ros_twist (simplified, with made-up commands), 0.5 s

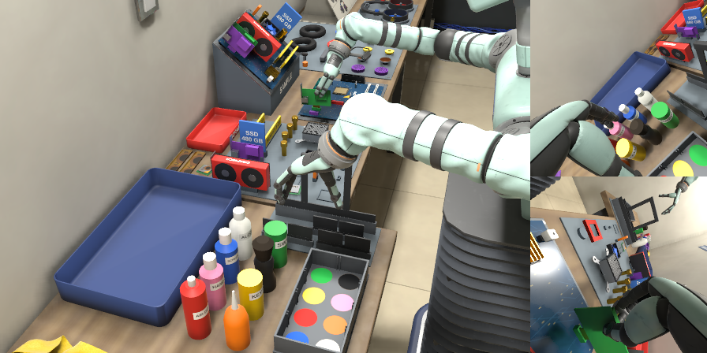R 591 -287 72, 40 11 -91, -2 99 11, 6, tips 13 30 104, 18 49 105, 4 50 105. L 424 407 234, -6 0 -100, -100 -1 6, 81, tips 13 10 103, 18 -89 104, 3 -90 105. Base. Camera 216 1151 841, 30 -76 -58, -94 -34 -4

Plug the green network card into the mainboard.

right_twist: {linear: {x: -0.001, y: -0.003, z: -0.017}, angular: {x: 0.00, y: 0.00, z: 0.00}}
right_gripper: {position: 0.000}
right_thumb: {thumb_x: 0.004, thumb_y: 0.025, thumb_z: -0.022}
right_index: {index_x: -0.002, index_y: -0.018, index_z: -0.013}
right_middle: {middle_x: 0.000, middle_y: -0.010, middle_z: -0.005}
left_twist: {linear: {x: -0.001, y: 0.001, z: 0.000}, angular: {x: 0.00, y: 0.00, z: 0.00}}
left_gripper: {position: 0.081}
left_thumb: {thumb_x: 0.000, thumb_y: 0.000, thumb_z: 0.000}
left_index: {index_x: 0.000, index_y: 0.000, index_z: 0.000}
left_middle: {middle_x: 0.000, middle_y: 0.000, middle_z: 0.000}
cmd_vel: {linear: {x: 0.000, y: 0.000}, angular: {z: 0.000}}
